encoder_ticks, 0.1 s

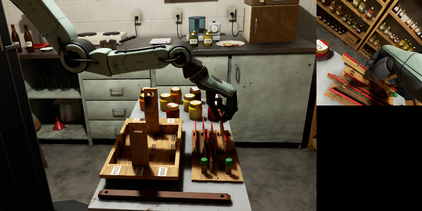R joints -14 27 70 5 -58 -7, 745 199 100, 4 2 -100, 94 34 4, 0, tips 20 48 149, 31 65 150, 9 65 150, -14 51 68. Torso joints 749. Base. Camera 952 -715 531, -40 83 -38, 91 42 -5
1890,2359,2841,2100,1390,1970,0,20,48,149,31,65,150,9,65,150,-14,51,68,749,0,0,2048

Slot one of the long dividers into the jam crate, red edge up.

1893,2343,2869,2099,1379,1967,0,23,73,138,28,54,145,7,52,144,-14,51,67,749,0,0,2048
